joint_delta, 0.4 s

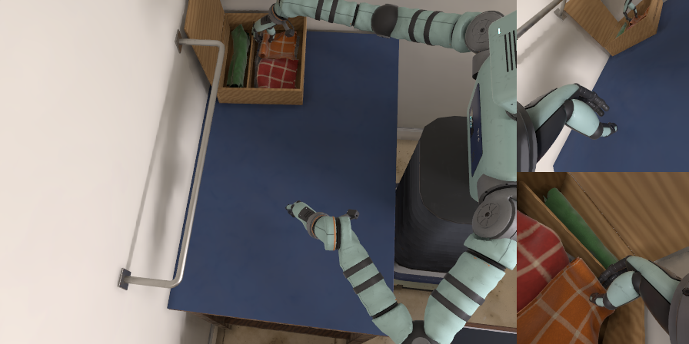R joints 56 39 -6 43 59 -70 9, 680 -431 57, -3 -4 -100, 100 1 -3, 17, tips 13 24 104, 17 54 105, 3 54 105. L joints 42 65 -37 119 73 -63 40, 500 191 122, 11 -8 -99, -81 57 -14, 24, tips 13 -21 105, 18 -58 105, 3 -58 105. Torso joints 227. Base. Camera 455 568 1364, 13 -37 -92, -99 -13 -9

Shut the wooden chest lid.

R509501501495499502498501t500500500i500500500m500500500 L500500500500500500500501t500500500i500500499 B500500500
